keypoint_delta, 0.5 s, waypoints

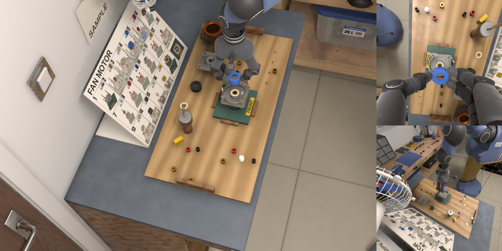R 29 1148 817, 0 100 0, -97 0 25, 28, tips 0 -26 177, 15 25 178, -15 25 178. Base. Camera 1330, -9 87 49, 100 10 0

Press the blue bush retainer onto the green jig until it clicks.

R501524500486500503514500495t500506498i500496499m500495499 B500500500
